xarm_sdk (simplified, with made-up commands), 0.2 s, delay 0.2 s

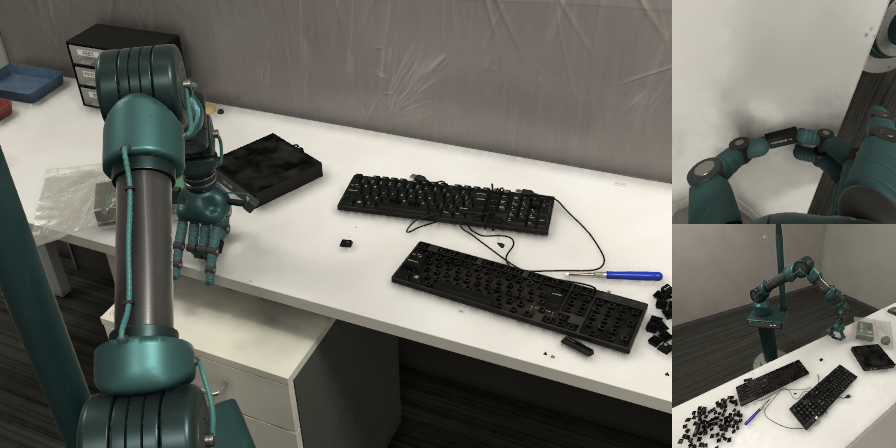R 227 632 5, 1 1 -100, -65 -76 -1, 27, tips 0 -26 128, 35 95 135, 12 21 131, -12 18 130, -35 96 135. Camera 41 -646 942, 26 77 -58, 93 -37 -8
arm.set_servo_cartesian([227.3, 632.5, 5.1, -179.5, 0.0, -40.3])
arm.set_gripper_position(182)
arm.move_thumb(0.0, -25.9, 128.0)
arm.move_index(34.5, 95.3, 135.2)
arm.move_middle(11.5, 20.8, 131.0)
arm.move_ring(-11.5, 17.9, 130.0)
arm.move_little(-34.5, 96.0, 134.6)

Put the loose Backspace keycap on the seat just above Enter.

arm.set_servo_cartesian([227.3, 632.4, 16.3, -179.5, 0.0, -40.3])
arm.set_gripper_position(75)
arm.move_thumb(0.0, -21.9, 127.1)
arm.move_index(34.5, 88.8, 139.7)
arm.move_middle(11.5, 15.9, 129.1)
arm.move_ring(-11.5, 16.7, 129.1)
arm.move_little(-34.5, 88.7, 139.8)
